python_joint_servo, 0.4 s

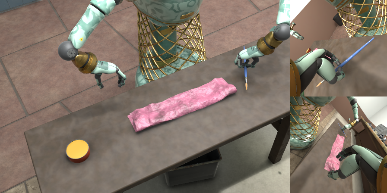R joints 129 28 -54 71 -129 93 30, 322 -395 613, 1 -1 -100, 26 97 0, 46, tips 13 10 105, 18 68 105, 3 68 105. L joints 91 34 64 77 -42 -62 -94, 380 101 493, 0 0 -100, 45 89 0, 0, tips 14 -30 90, 16 -45 92, 5 -37 55. Torso joints 325. Camera 1089 -563 1432, -61 23 -76, 42 90 -7
right.servo_j([2.260, 0.493, -0.941, 1.239, -2.253, 1.617, 0.516])
right.gripper.move(0.046)
right.move_thumb(0.013, 0.010, 0.105)
right.move_index(0.018, 0.068, 0.105)
right.move_middle(0.003, 0.068, 0.105)
left.servo_j([1.584, 0.585, 1.125, 1.346, -0.740, -1.075, -1.641])
left.gripper.move(0.000)
left.move_thumb(0.014, -0.030, 0.090)
left.move_index(0.016, -0.045, 0.092)
left.move_middle(0.005, -0.037, 0.055)
torso.move(0.325)

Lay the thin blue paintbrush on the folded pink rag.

right.move_index(0.018, 0.069, 0.105)
right.move_middle(0.003, 0.069, 0.105)
left.servo_j([1.603, 0.593, 1.125, 1.359, -0.736, -1.085, -1.629])
left.move_thumb(0.015, -0.033, 0.089)
left.move_index(0.017, -0.042, 0.090)
